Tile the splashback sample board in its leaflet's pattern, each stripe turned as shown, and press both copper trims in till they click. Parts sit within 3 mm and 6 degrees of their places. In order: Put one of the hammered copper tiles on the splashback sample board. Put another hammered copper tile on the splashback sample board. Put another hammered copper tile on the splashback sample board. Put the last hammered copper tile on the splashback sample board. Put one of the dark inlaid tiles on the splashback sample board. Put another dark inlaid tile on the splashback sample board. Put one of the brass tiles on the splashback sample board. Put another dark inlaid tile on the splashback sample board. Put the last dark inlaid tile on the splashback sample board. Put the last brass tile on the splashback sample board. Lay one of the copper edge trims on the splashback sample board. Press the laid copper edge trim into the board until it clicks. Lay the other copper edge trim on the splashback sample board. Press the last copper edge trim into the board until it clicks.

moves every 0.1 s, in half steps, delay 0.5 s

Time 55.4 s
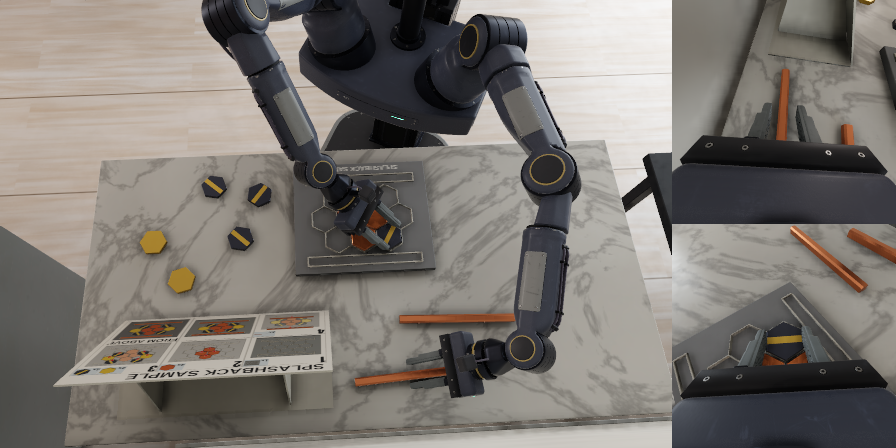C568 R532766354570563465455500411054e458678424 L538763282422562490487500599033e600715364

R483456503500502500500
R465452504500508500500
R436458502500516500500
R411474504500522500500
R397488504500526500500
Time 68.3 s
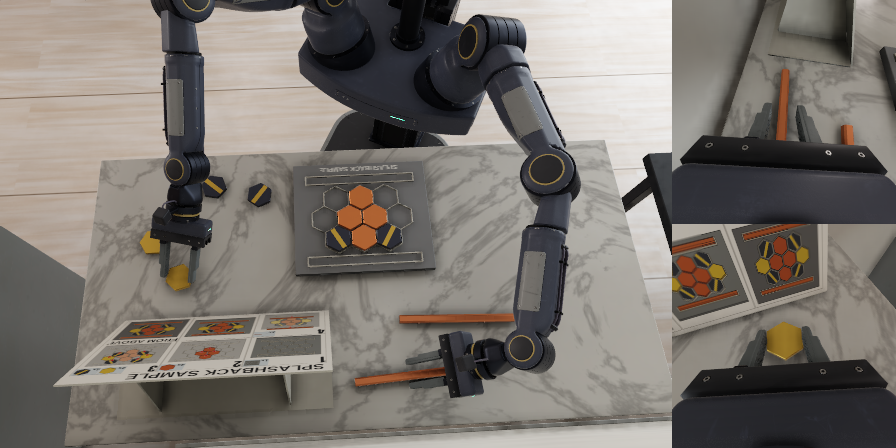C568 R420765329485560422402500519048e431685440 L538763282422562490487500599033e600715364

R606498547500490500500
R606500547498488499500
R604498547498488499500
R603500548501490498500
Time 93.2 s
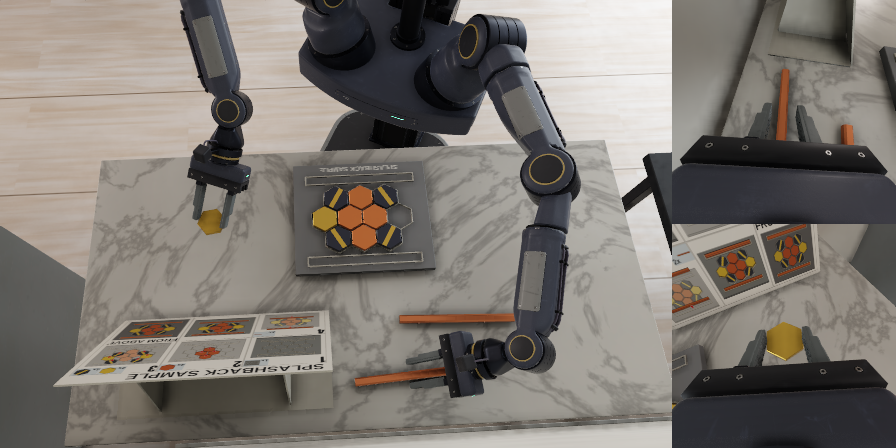C568 R441750355476561425405500530049e433668459 L538763282422562490487500599033e600715364

R610500514500488500500
R612498515501486498500
R610498514501486498500
R608498513500488500500
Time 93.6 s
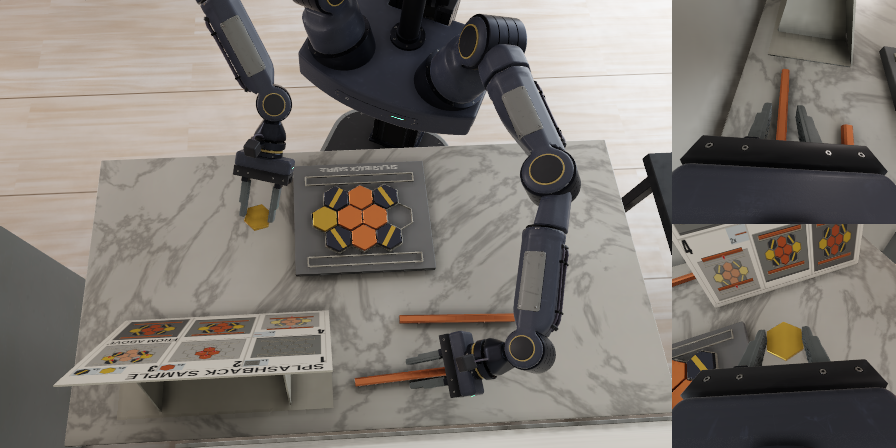C568 R464750357483561423402500521049e436667454 L538763282422562490487500599033e600715364

R610500514500488500500
R612498515500486500500
R607498515500486500500
R607502515498488499500
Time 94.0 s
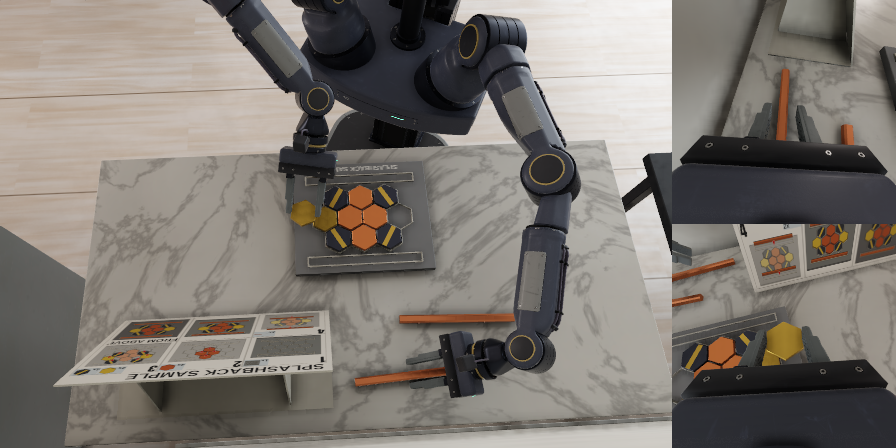C568 R485750360490562422401500513049e442667445 L538763282422562490487500599033e600715364

R608510513498488499500
R595524512
R576538512500494500500
R544546509
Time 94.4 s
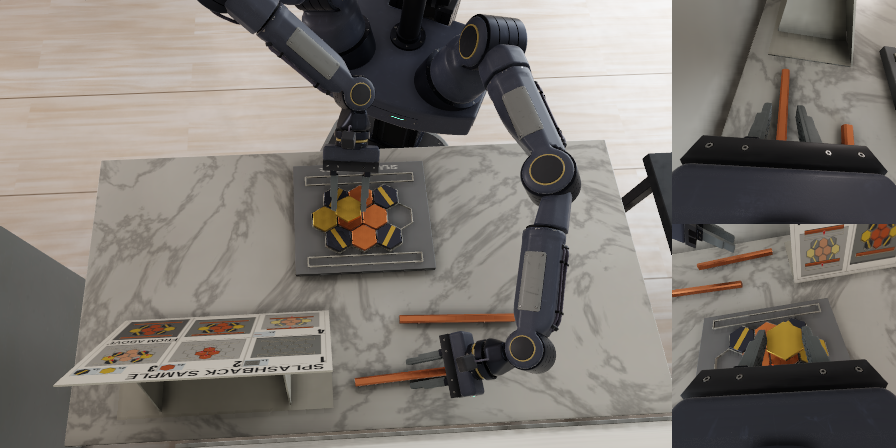C568 R511750363498562421400500502049e452669435 L538763282422562490487500599033e600715364

R517546506e517542468
R503528503
hold
hold
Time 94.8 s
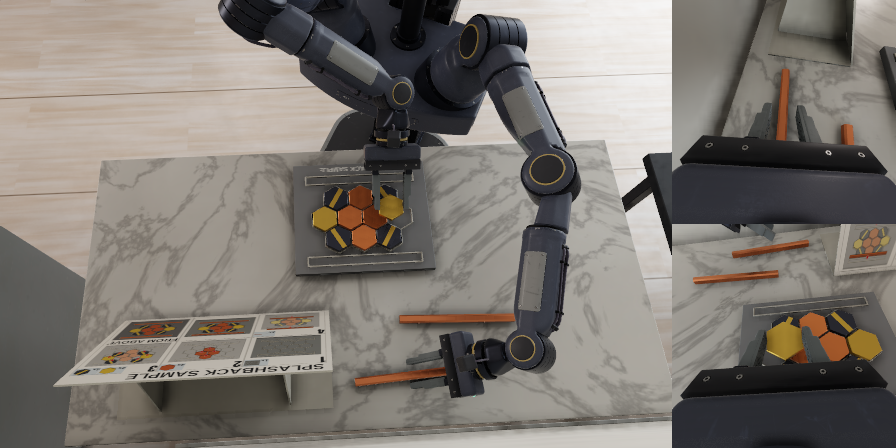C568 R531753365503561421400500496049e466673424 L538763282422562490487500599033e600715364

hold
hold
hold
hold
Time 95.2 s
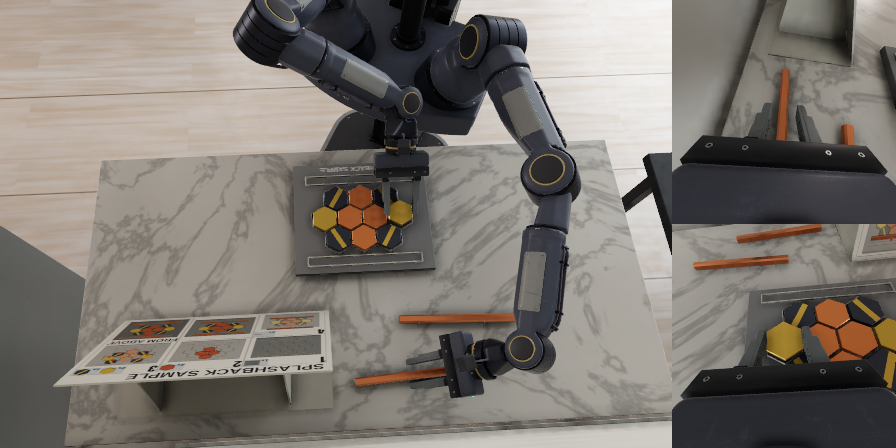C568 R537762366505561421400500494049e471680417 L538763282422562490487500599033e600715364

R497498501
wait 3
R500502504
R500508504
R500510504
R499508502
R499506502
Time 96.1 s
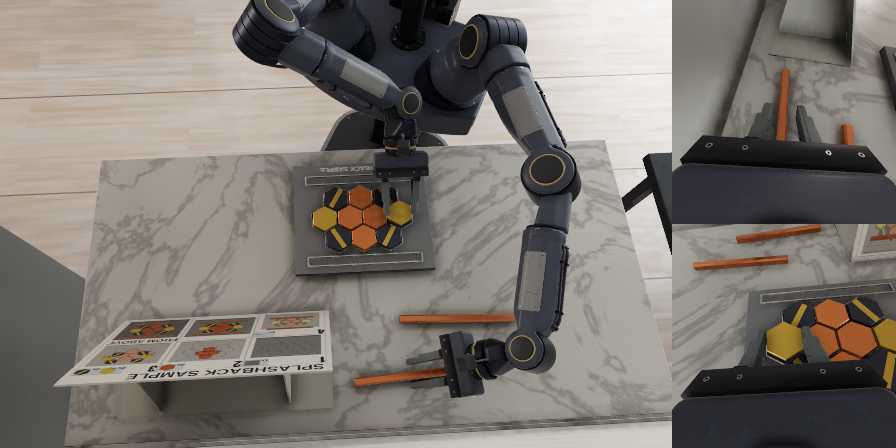C568 R537762365505561421400500494049e471680417 L538763282422562490487500599033e600715364

R499504502500500500510
hold
R498500504
hold
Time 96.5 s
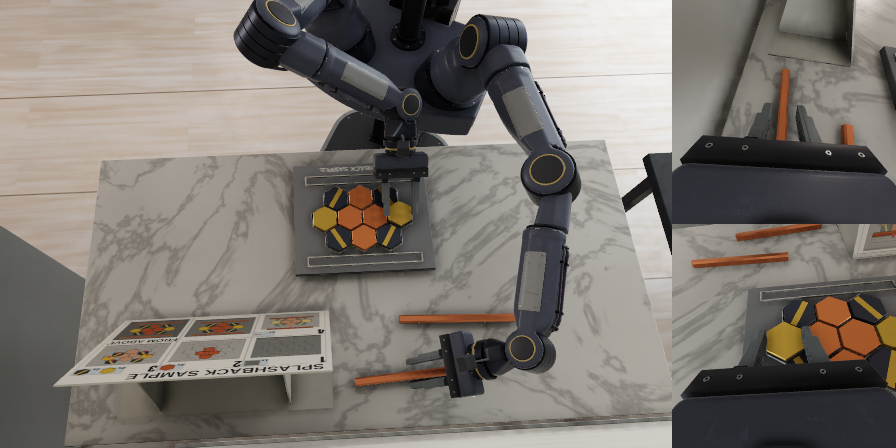C568 R537764366505561421400500494049e471681416 L538763282422562490487500599033e600715364

hold
hold
hold
hold
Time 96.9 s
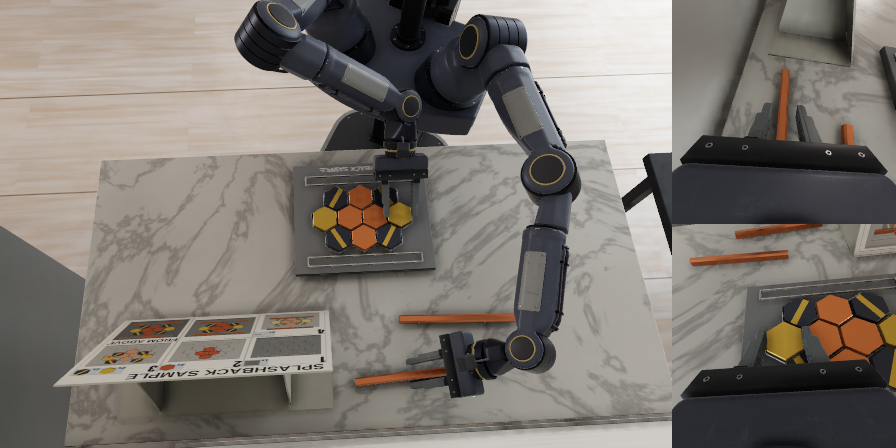C568 R537765366505562421400500494049e472682415 L538763282422562490487500599033e600715364

R499486502 L494516504
R497470503500500500508 L488534501
R483456508500502500500 L486534502
R466448513500504500500 L488526503500500500473
R436452520500508500500 L494514504
R412466526501510498500 L498506504
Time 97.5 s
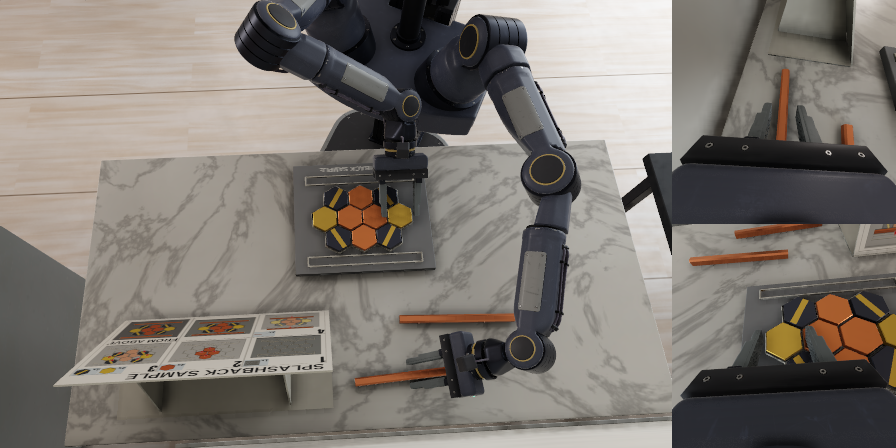C568 R537765366505562421400500494059e471682415 L538763282422562490487500599033e600715364

R399476529501512498500
R394482531500514500500
R393486533502514501500
R393486533502512501500
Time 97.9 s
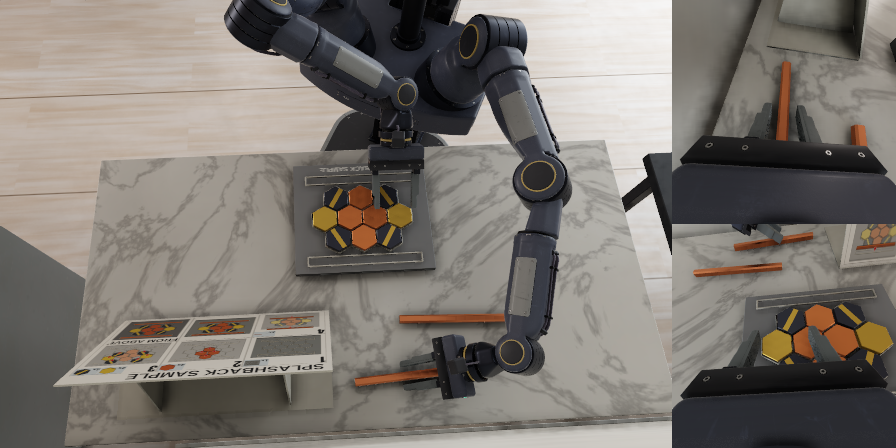C568 R532755367503562421400500496067e468676421 L536770282422562491487499599033e597719364

R394486531502512501500
R393486533502514501500e457474590
R396486532500514500500
R394486531500514500500
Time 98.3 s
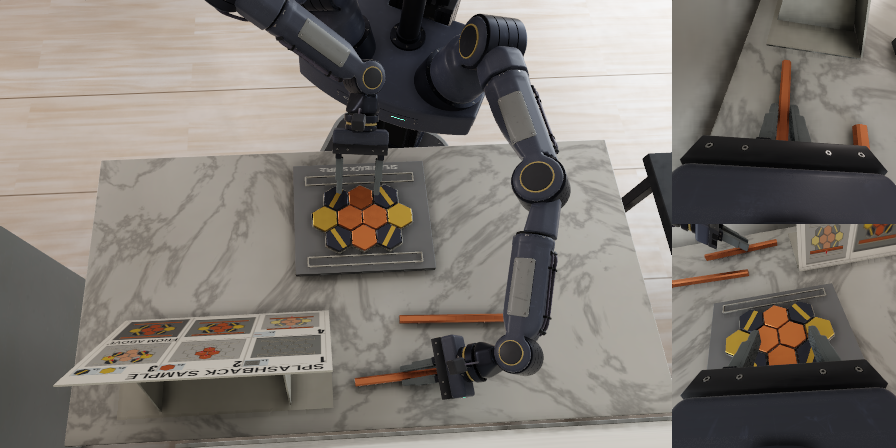C568 R510751373496562422400500505067e455667434 L536770282422562490487499599015e597720364

R394486531502514501500
R394486531502514501500
R394486531501514498500
R394486531501514498500
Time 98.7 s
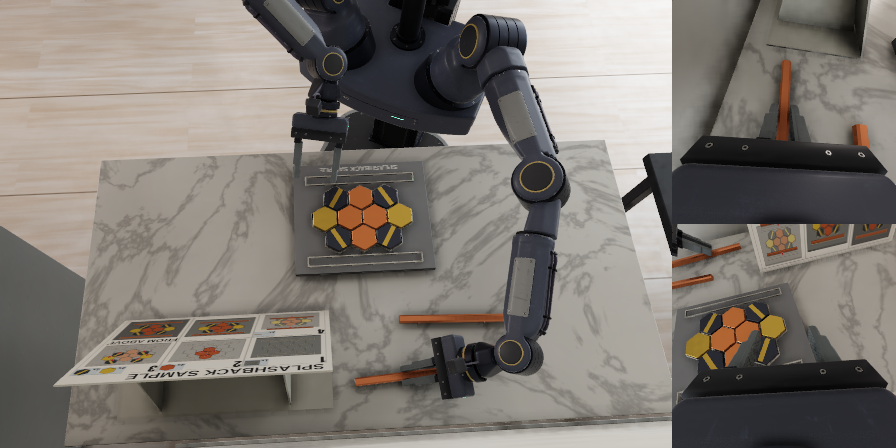C568 R488748380489563423401500514067e444661453 L536770282422562490487499599015e597720364

R400486532502512501500
R413488529501508503500
R428490523500506500500
R444492517
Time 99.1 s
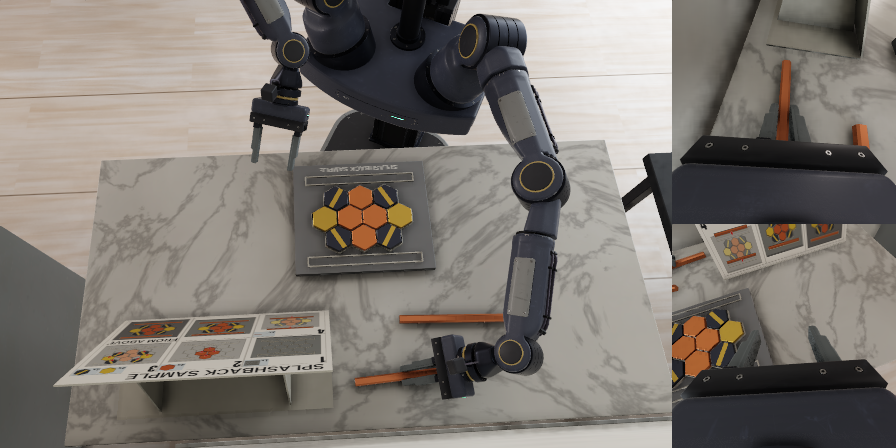C568 R466745386482564425403500524067e443654473 L536770282422562490487499599015e597720364

R469496510
hold
hold
hold
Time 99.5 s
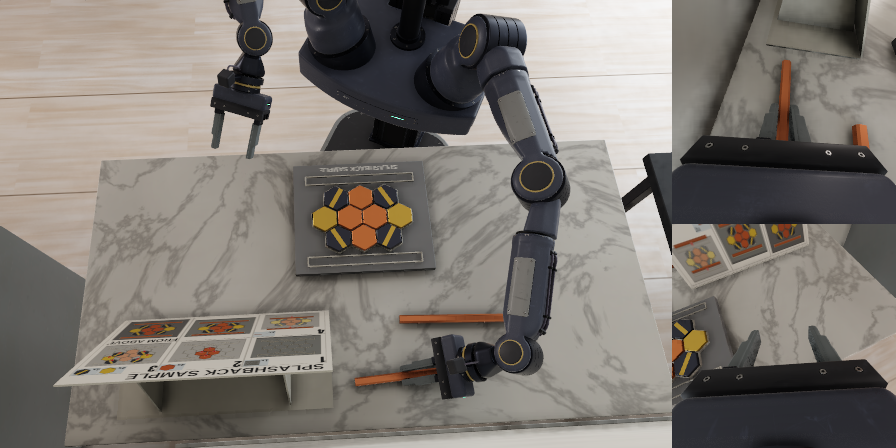C568 R447743391476564427405500531067e448650488 L536770282422562490487500599015e597720364

hold
hold
hold
R502500501 L498498504
hold
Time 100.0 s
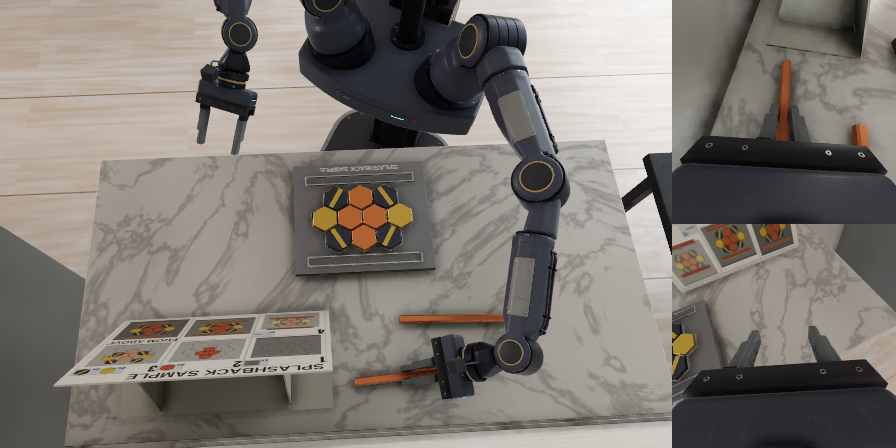C568 R440742393476564427405500532067e449649491 L536770282422562490487499599015e597720364

R501498503
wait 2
L499486502
L499470502
L501446503
L501426507500502500500
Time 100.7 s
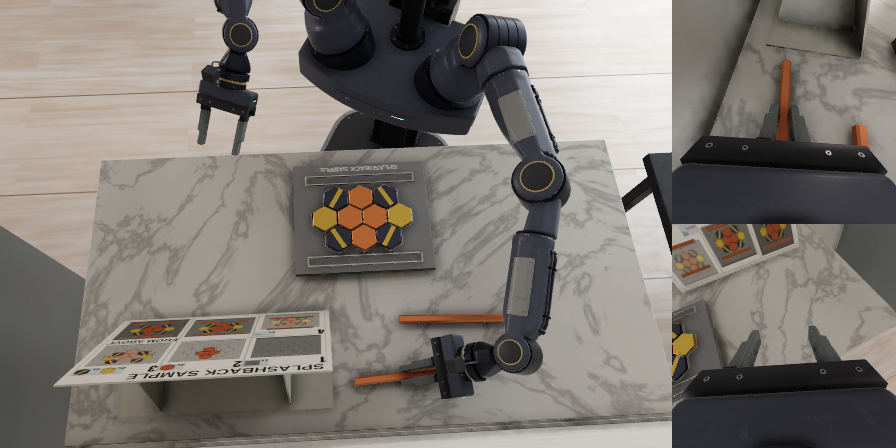C568 R440742393476564427405500532067e449649491 L536770282422562490487499599015e597720364

L498408514e514452508
L494402528500504500500
L492412553
L486428579499504502500
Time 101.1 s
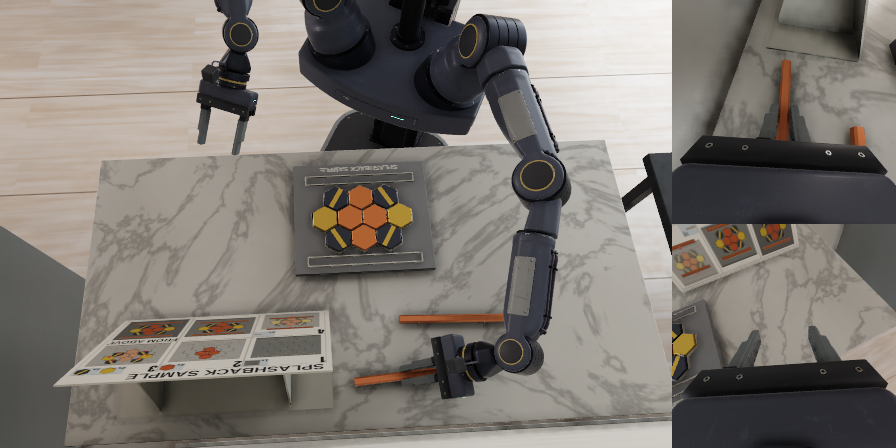C568 R440742393476564427405500532067e449649491 L535768282422562490487500599015e597718364

L484458596499504502500
L480478607500504500500
L479494611500504500500e556448547
L479498611500504500500e546456545
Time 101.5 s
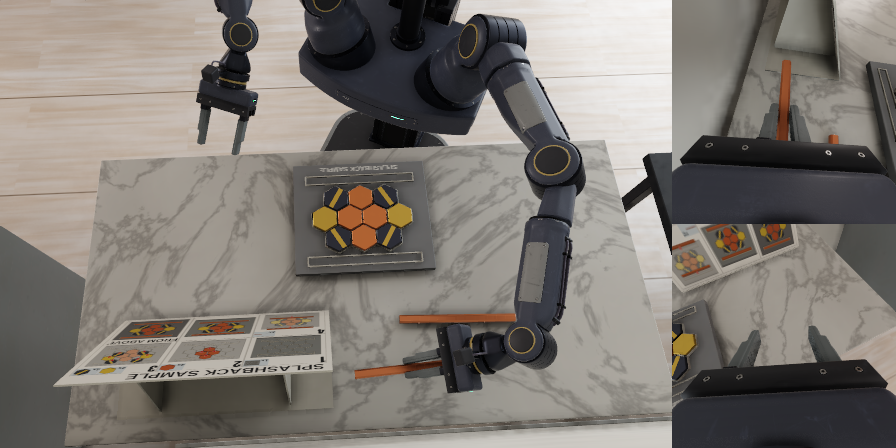C568 R440742393476564427405500532067e449649491 L535751285422562491489500599015e601708366

L479498611500504500500e536458542
L478498613502504501500
L479498611502504501500
L478500608
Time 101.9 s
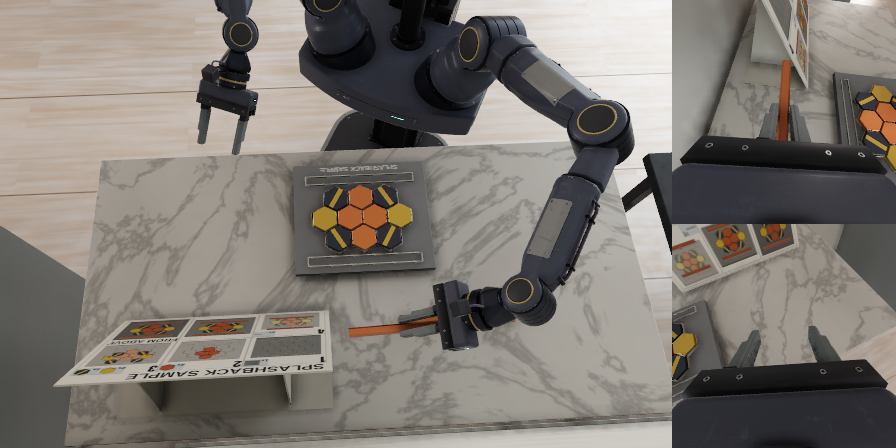C568 R440742393476564427405500532067e449649491 L531740303422562493491500600015e615691375

L465498603500502500500
L455502587
L448520527
L451542473
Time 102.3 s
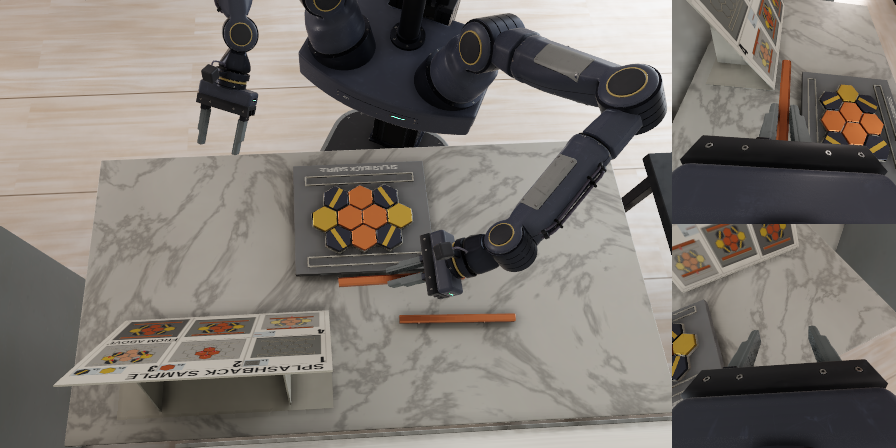C568 R440742393476564427405500532067e449649491 L527740326421561494493500600015e624681385

L467566461e472560439
L485578480
L498572495
L500556500
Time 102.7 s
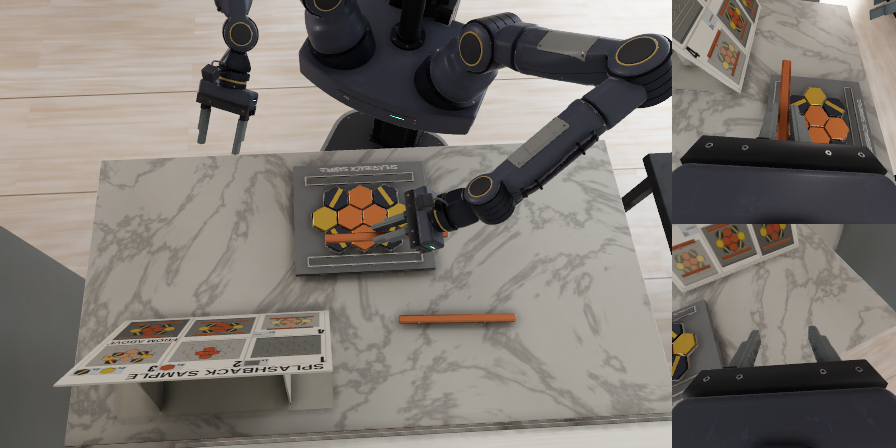C568 R440742393476564427405500532067e449649491 L519741347421562495494500600015e624673392

L501530503
hold
hold
hold
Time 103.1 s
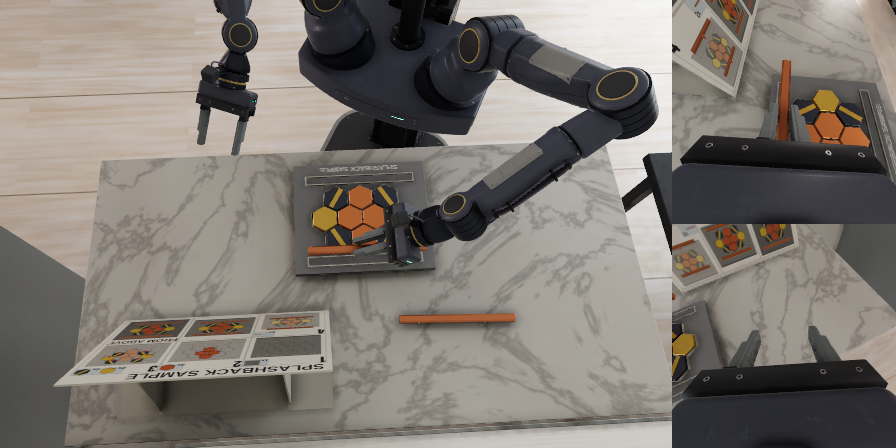C568 R440742393476564427405500532067e449649491 L512751342421562496495499600015e619683381

L502506501
L500514500
L500516500
L502512501
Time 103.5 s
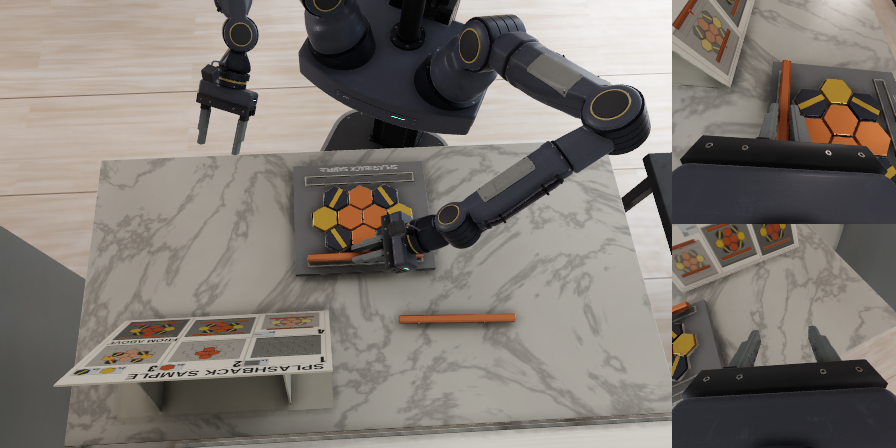C568 R440742393476564427405500532067e449649491 L512761342421561495494500600015e618688378

L502508501
L501506503500500500510
L499502502500500500507
hold
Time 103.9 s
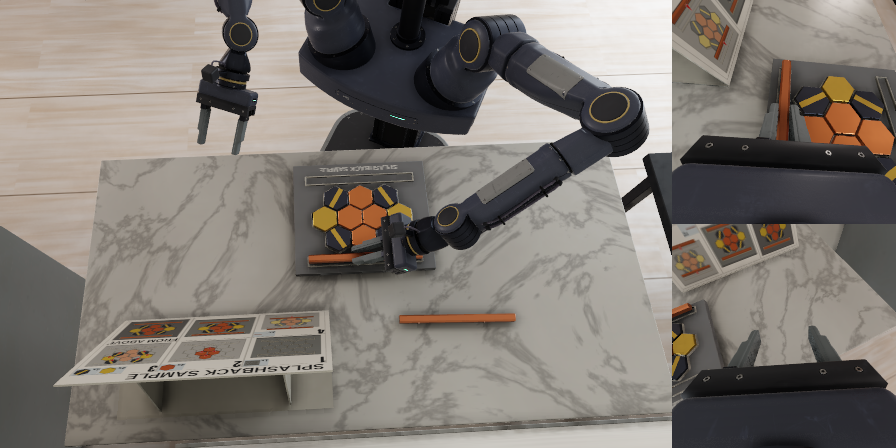C568 R440742393476564427405500532067e449649491 L512763342421562496494500600015e618689377

hold
hold
hold
hold
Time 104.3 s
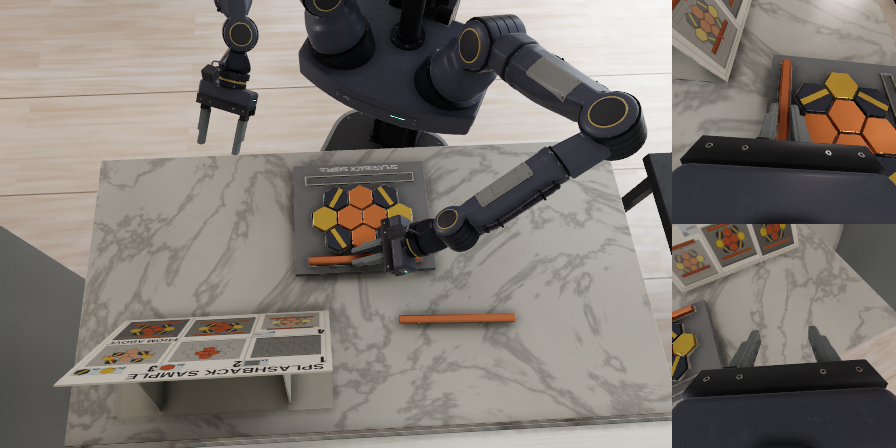C568 R440742393476564427405500532067e449649491 L512765342421562496494500600015e618691377

hold
hold
hold
L504488502
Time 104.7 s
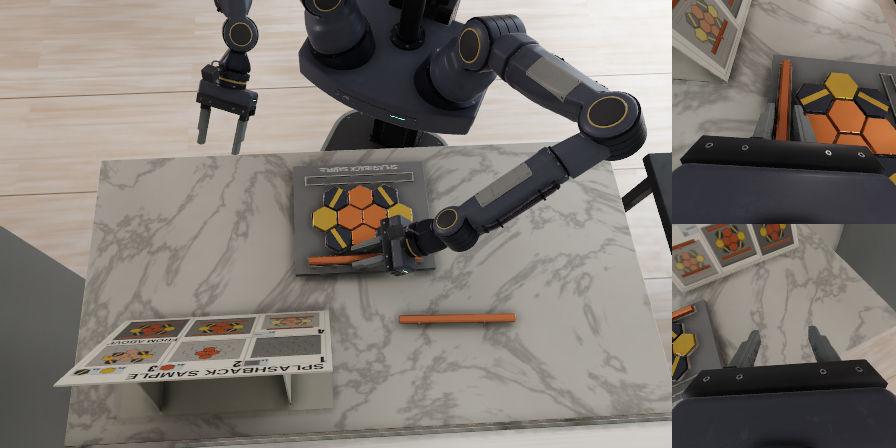C568 R440742393476564427405500532067e449649491 L512765342421562496494500600024e618691377

L507480503500500500487
L518482504
L529492504
L523498502
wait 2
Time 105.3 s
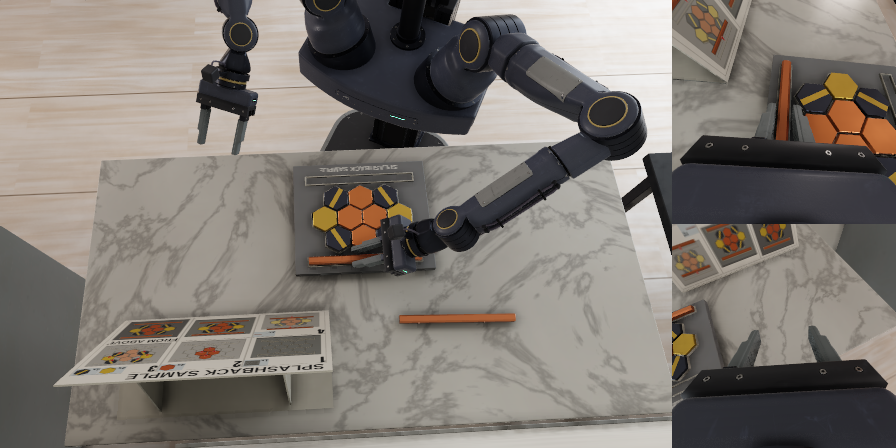C568 R440742393476564427405500532067e449649491 L512765342421562496494500600022e618690377

L499500502500500500492
hold
hold
L501502503
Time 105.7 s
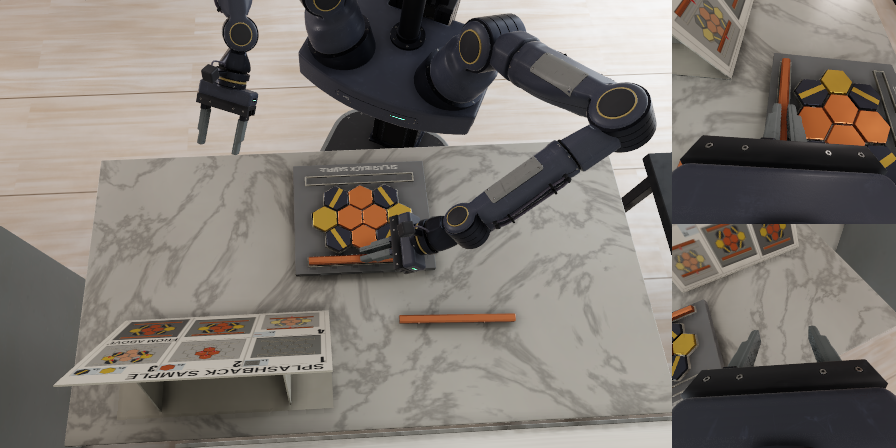C568 R440742393476564427405500532067e449649491 L516763342421562496494500600008e621688379

L501508503
L499512502
L500514500
L500520500
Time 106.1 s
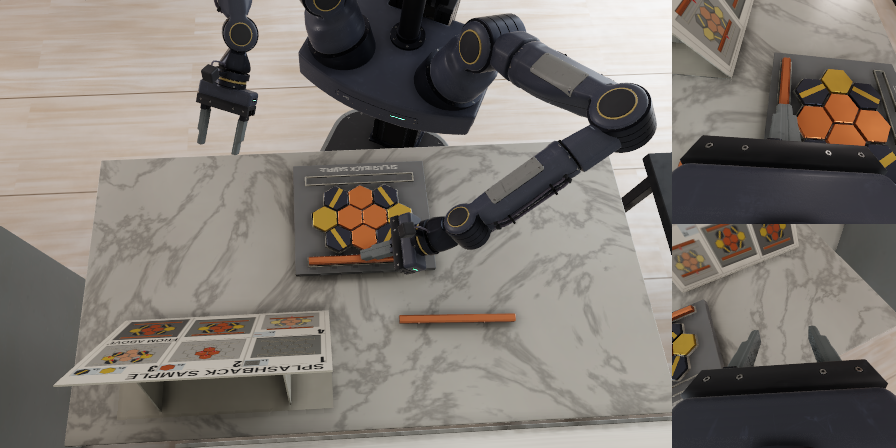C568 R440742393476564427405500532067e449649491 L516763342421562496494499600000e621688379

L502526501
hold
L499526502
hold
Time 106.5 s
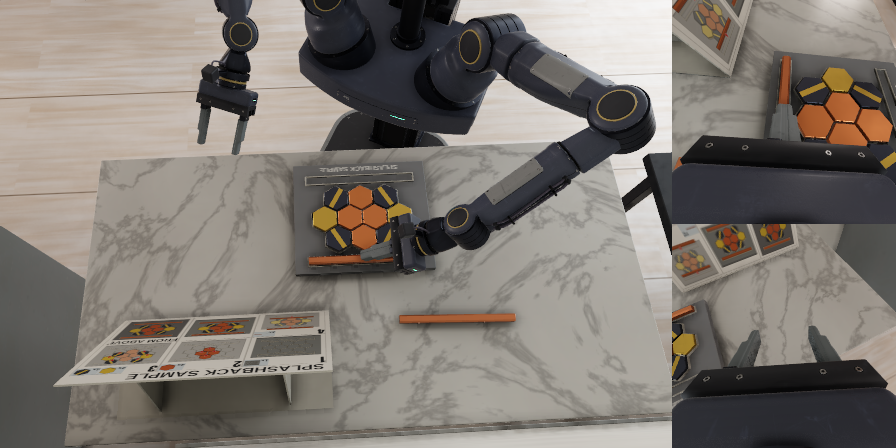C568 R440742393476564427405500532067e449649491 L516764342421561496494500600000e622689379

hold
L499518502
L499508502500500496518
L499500502500500496500
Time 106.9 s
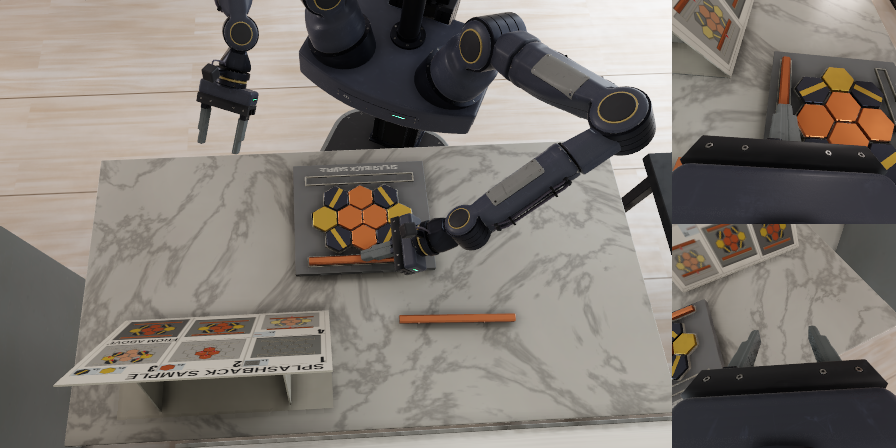C568 R440742393476564427405500532067e449649490 L516764342420560495494500600000e622691379

L497492501e493490501
L482490501e483492494
L469492501500500500510e474494489
L475496502e478496490
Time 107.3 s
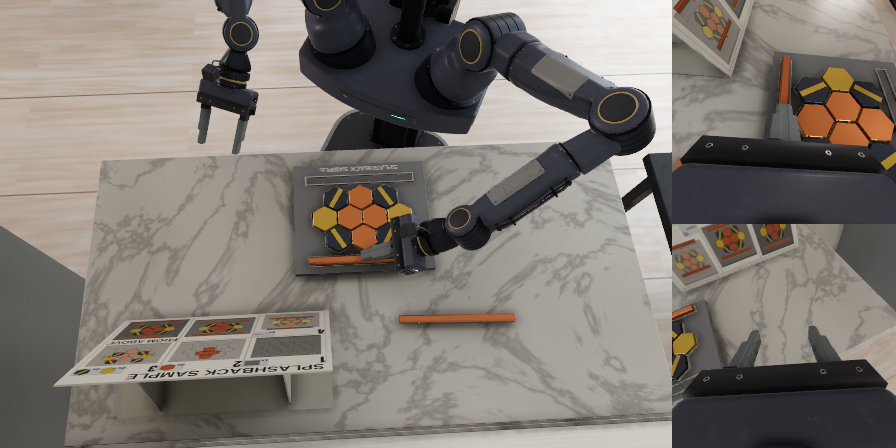C568 R440742393476564427405500532067e449649490 L516764342420560495494500600000e622691379

R501500503 Le491498496
L502506501
L502514501
L502514501
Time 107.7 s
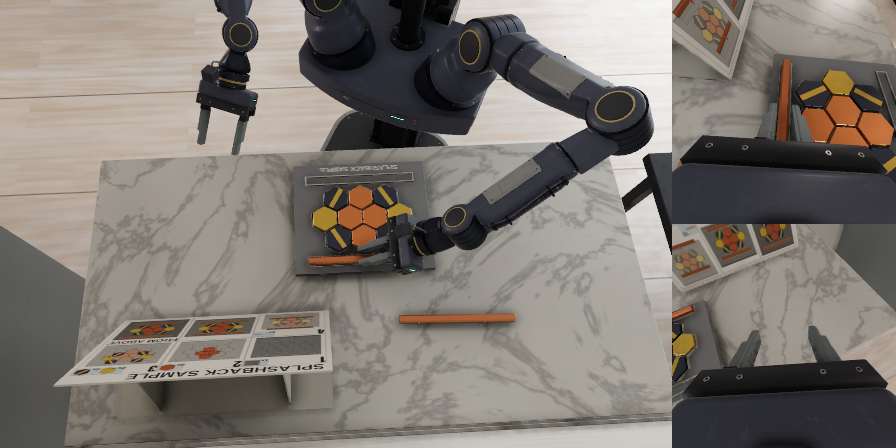C568 R440742393476564427405500532067e449649491 L515763342421561495494500600018e621690379

L501508503
hold
hold
L499498502500500500485
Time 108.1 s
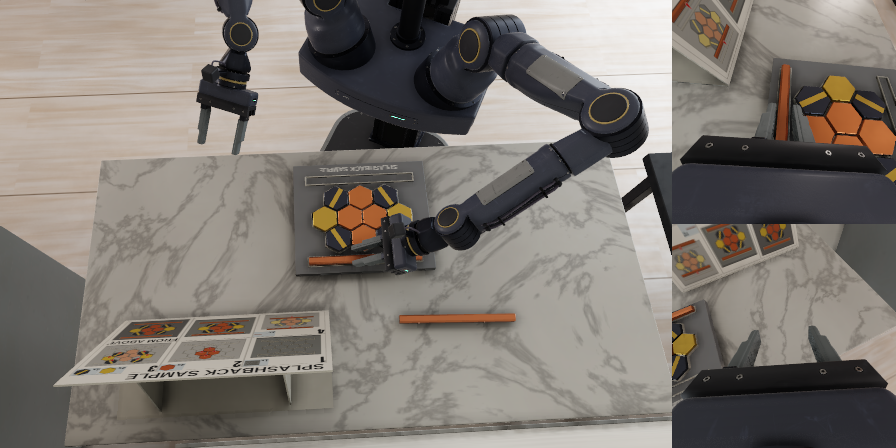C568 R440742393476564427405500532067e449649491 L512764342421561496494500600022e618689377

hold
hold
L502500501
hold
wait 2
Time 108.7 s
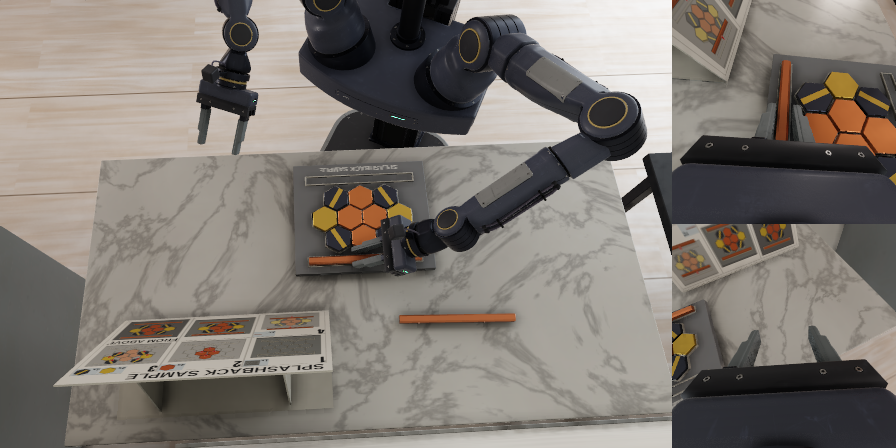C568 R440742393476564427405500532067e449649491 L512766342421561495494500600022e618691377

L501496503
L501494503
L501492503
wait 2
L501496503
L501498503500500500510
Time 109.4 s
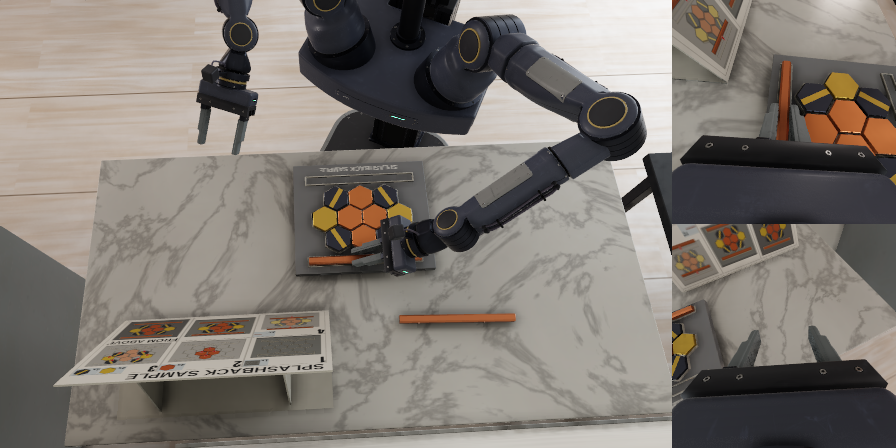C568 R440742393476564427405500532067e449649491 L512766342421561495494500600015e618691377

L501498503500500500507
hold
hold
L502498501
L502488501
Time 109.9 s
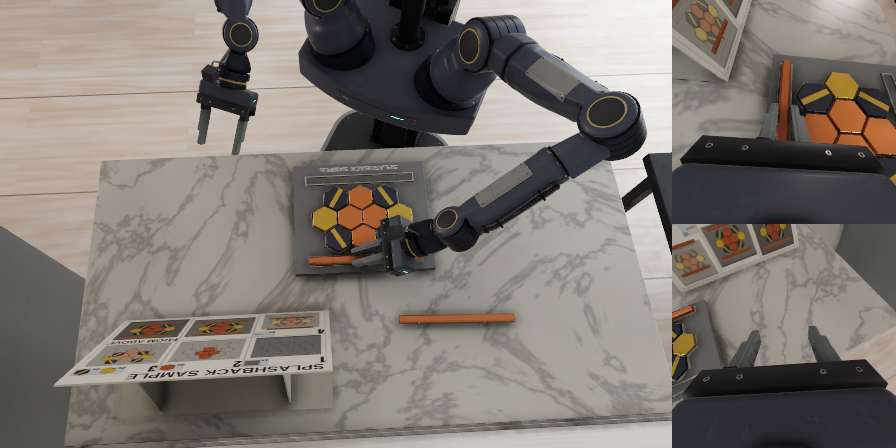C568 R440742393476564427405500532067e449649491 L512766342421562495494500600015e618690377

L504474500e506490507
L514460493
L532456483498500499512
L556464468
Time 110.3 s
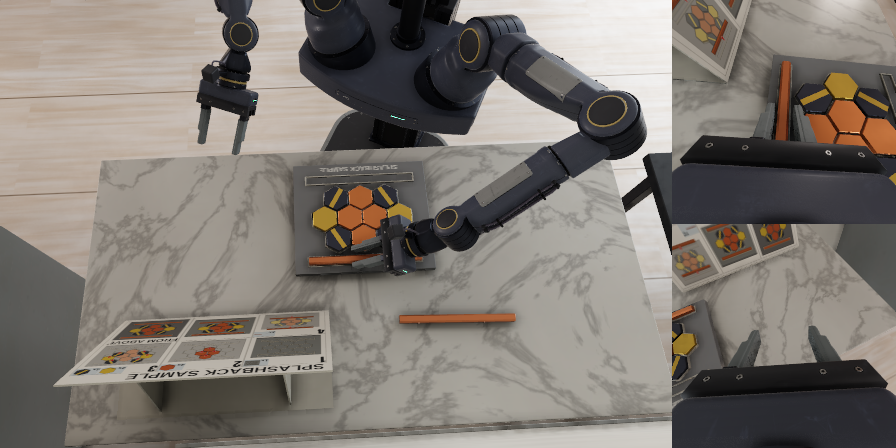C568 R440742393476564427405500532067e449649491 L512765342421562495494500600025e618690377

L572480456501502498500
L584492450
L584496450501502498500e534522511
L586498449
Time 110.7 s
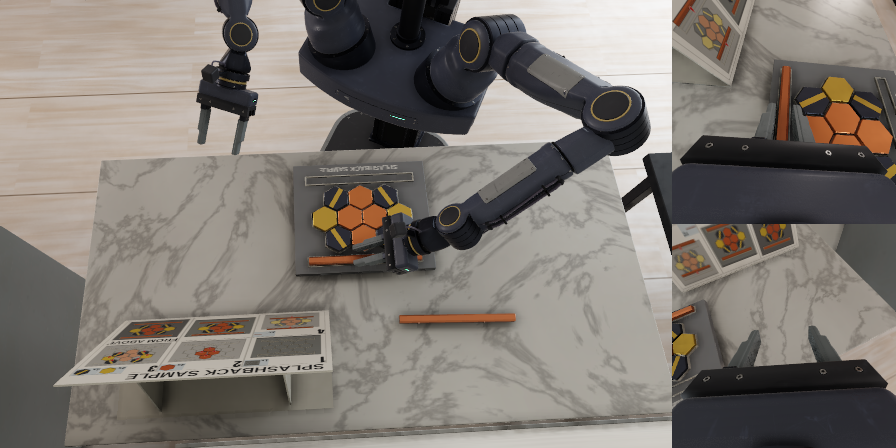C568 R440742393476564427405500532067e449649491 L513761341421562496494500600022e619688378

L586500449501502498500
L586500449499504497500
L586504449
L577510456e511532494
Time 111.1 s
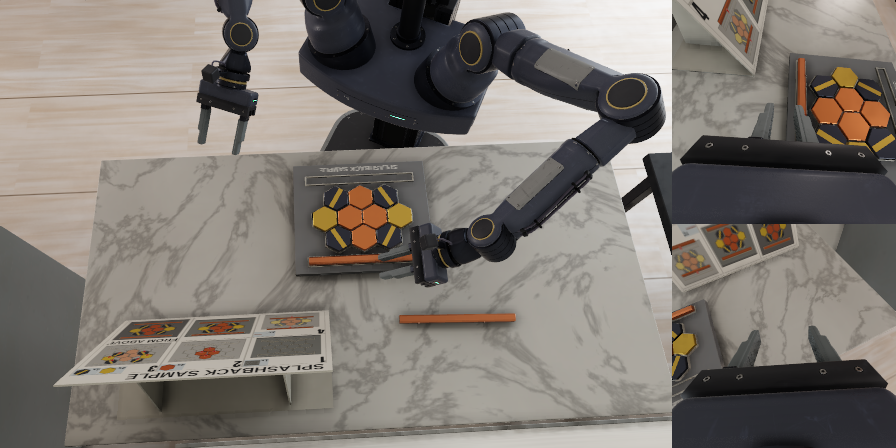C568 R440742393476564427405500532067e449649491 L525756333422563496495500600027e626686383

L568516460501502498500e509538491
L545526474e501534487
L524530485
L509522495
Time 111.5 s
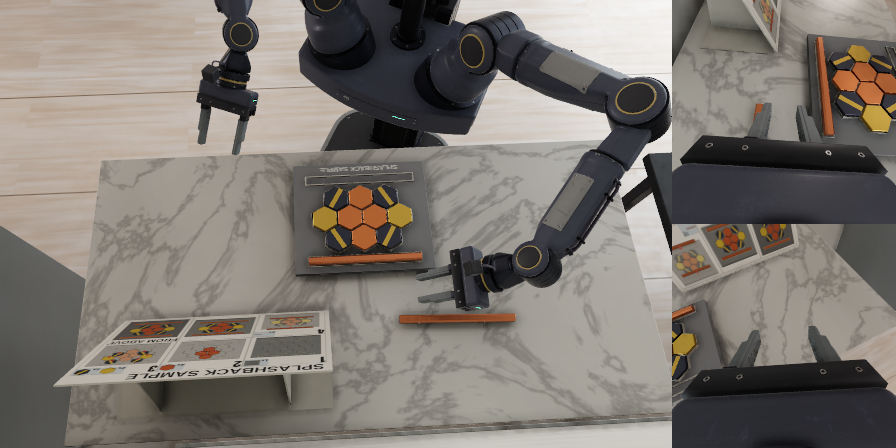C568 R440742393476564427405500532067e449649491 L546756321423564497497500600034e631691384

hold
hold
hold
L495516502
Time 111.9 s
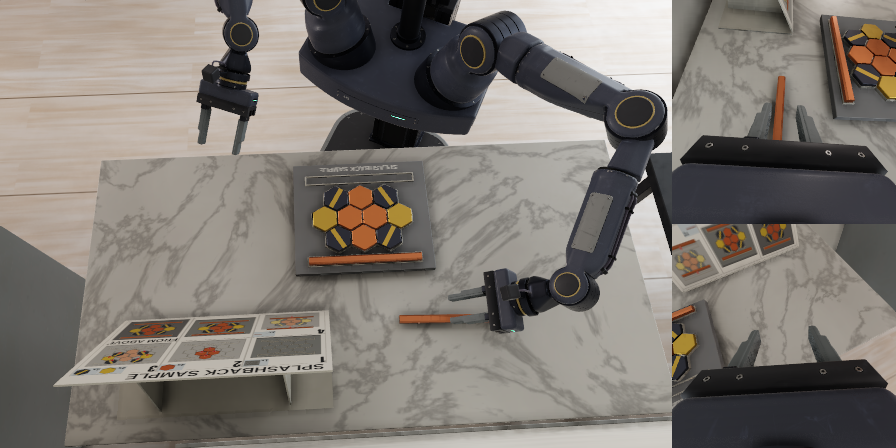C568 R440742393476564427405500532067e449649491 L559758313423564499498500600034e633698383

L488534501
L486536502
L490526502500500500473
L495514502
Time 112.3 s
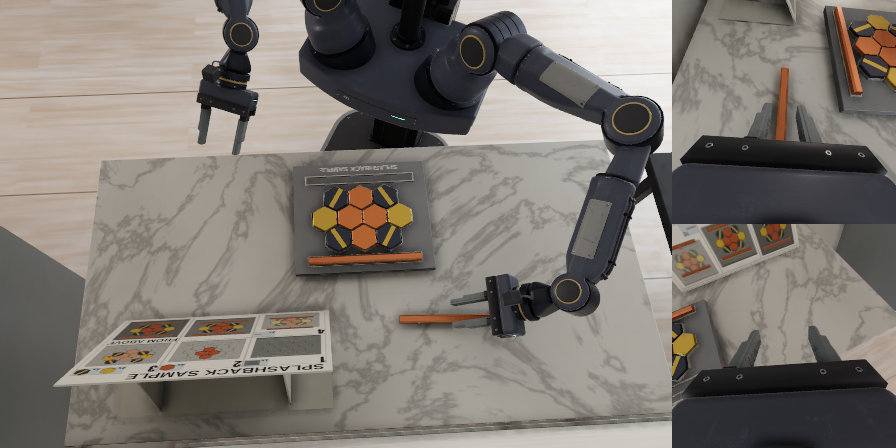C568 R440742393476564427405500532067e449649491 L561763311423564499498500600034e633700382

L499508502
hold
hold
hold
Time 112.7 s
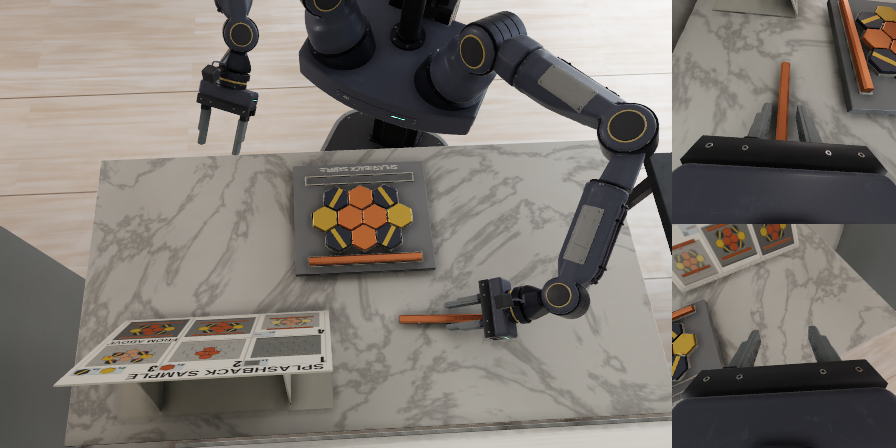C568 R440742393476564427405500532067e449649491 L559768311423564499498499600034e632703380

L499486502
L498470504498500499492
L497446507
L493430515e505460518
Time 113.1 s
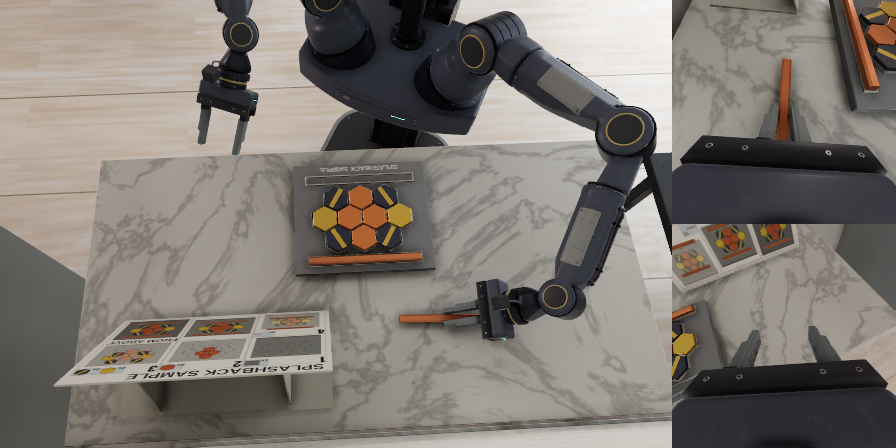C568 R440742393476564427405500532067e449649491 L559771311423564499498499600015e632704380

L477428538
L461438563500498500500
L447458584
L442478595
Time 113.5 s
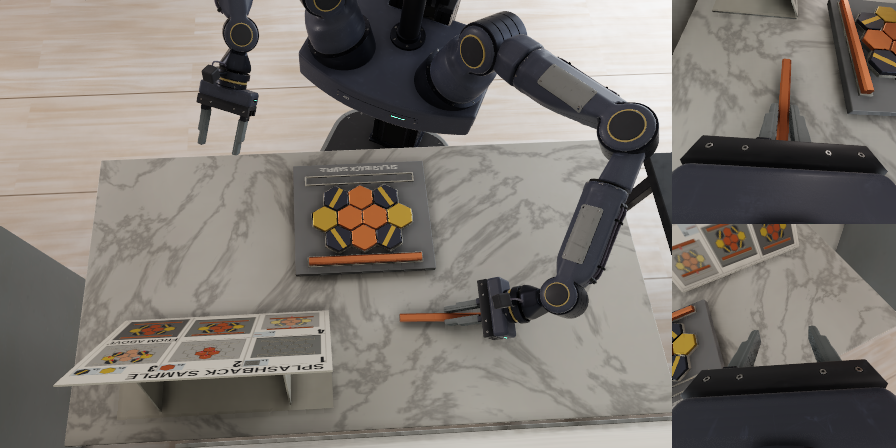C568 R440742393476564427405500532067e449649491 L559767311424565498498500600015e631702380

L441492597501500503500
L439496598e504468526
L441498597500498500500e499470522
L442498595
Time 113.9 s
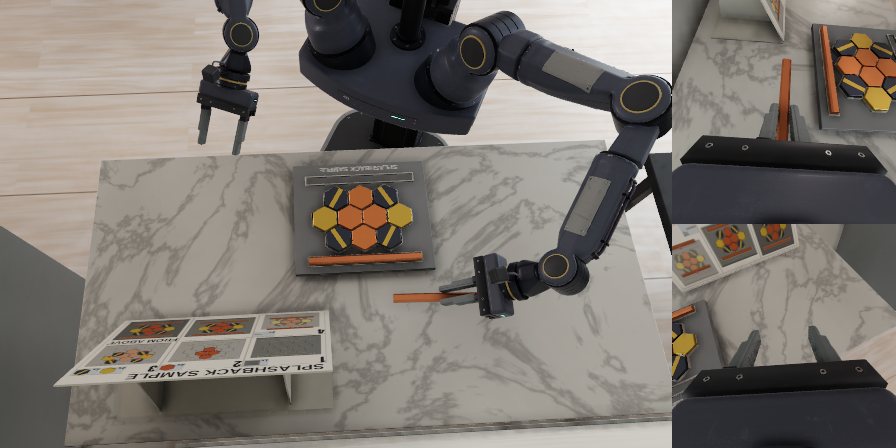C568 R440742393476564427405500532067e449649491 L554754318424565498497500600015e633691386

L441498598
L439498598
L439498598
L441498597500498500500
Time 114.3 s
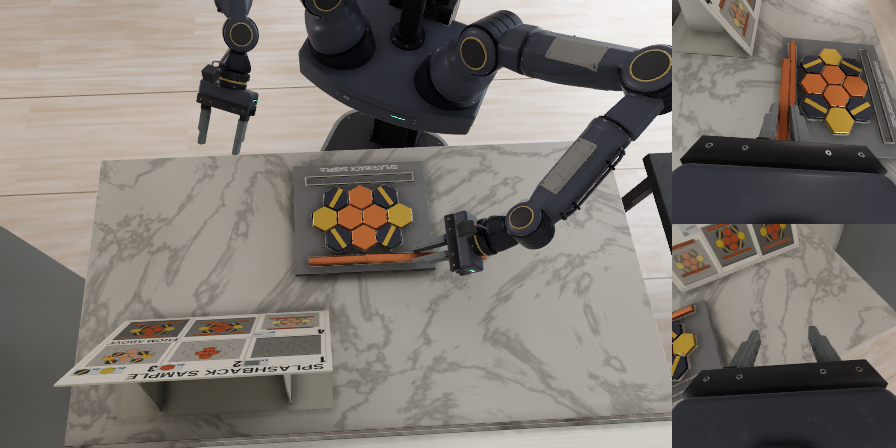C568 R440742393476564427405500532067e449649491 L540752341423564497496500600015e634681393

L442500595
L442504595
L447514588
L456526574
